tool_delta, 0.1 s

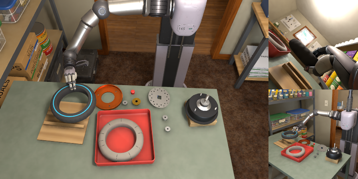R -299 865 629, 14 59 -79, 11 -81 -58, 33, tips 13 15 104, 19 62 105, 5 59 105, -9 36 47. Base. Camera 984, 0 81 58, 100 0 0

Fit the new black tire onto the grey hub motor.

R501501497498500500485t504533488i498483495m500488495r500500500 B470540500
